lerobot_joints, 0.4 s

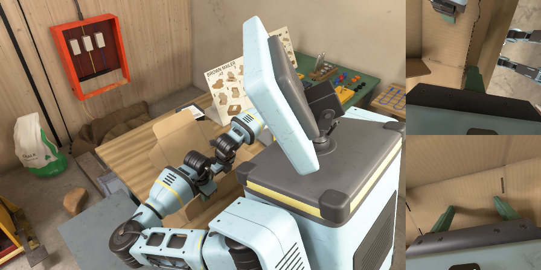R joints 103 24 -107 108 -113 73 -89, 441 -71 866, 19 0 -98, -1 -100 0, 90. L joints 80 31 -75 120 -110 93 -7, 372 74 911, -1 -14 -99, -100 1 1, 0. Torso joints 465. Base. Camera -104 518 1760, 57 -52 -64, -69 -73 -1
{"right_j1.pos": 102.9, "right_j2.pos": 24.1, "right_j3.pos": -106.7, "right_j4.pos": 108.1, "right_j5.pos": -113.1, "right_j6.pos": 73.4, "right_j7.pos": -89.5, "right_grip.pos": 81, "left_j1.pos": 80.1, "left_j2.pos": 31.3, "left_j3.pos": -74.5, "left_j4.pos": 119.7, "left_j5.pos": -110.2, "left_j6.pos": 93.4, "left_j7.pos": -7.3, "left_grip.pos": 0, "t1.pos": 465.3, "forward.pos": 0.0, "left.pos": 0.0, "turn_left.pos": 0.0}

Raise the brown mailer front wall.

{"right_j1.pos": 102.1, "right_j2.pos": 24.3, "right_j3.pos": -107.3, "right_j4.pos": 107.6, "right_j5.pos": -113.3, "right_j6.pos": 72.5, "right_j7.pos": -90.4, "right_grip.pos": 82, "left_j1.pos": 78.8, "left_j2.pos": 32.7, "left_j3.pos": -75.4, "left_j4.pos": 133.0, "left_j5.pos": -112.8, "left_j6.pos": 96.6, "left_j7.pos": 3.1, "left_grip.pos": 0, "t1.pos": 464.5, "forward.pos": -0.1, "left.pos": 0.1, "turn_left.pos": 0.0}
